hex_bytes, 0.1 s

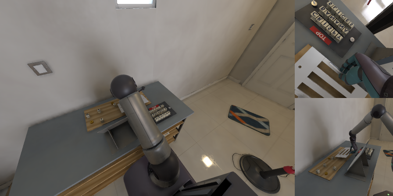R -103 698 599, -28 84 46, 52 54 -67, 5, tips 16 34 125, 21 55 125, 4 53 124, -12 50 122, -28 51 109. Base. Head -31 44. Camera 1517, 0 70 71, 100 0 0

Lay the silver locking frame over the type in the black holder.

8037F87F2800800800FFF80080D7FA800800800800800800800800800800800800800800800800800
